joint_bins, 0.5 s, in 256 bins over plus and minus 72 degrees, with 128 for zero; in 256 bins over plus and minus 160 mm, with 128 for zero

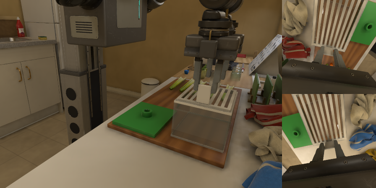R joints 117 35 -124 119 -63 11 86, 471 -255 175, 1 2 -100, 100 -10 1, 31. L joints 110 -20 -114 74 -66 27 89, 487 -109 175, 0 2 -100, -99 11 0, 31. Torso joints 731. Base. Camera 501 -726 318, -37 86 -35, 91 40 3

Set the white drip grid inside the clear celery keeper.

121 127 127 126 130 121 127 61 122 127 125 126 130 123 128 60 128 128 128 128
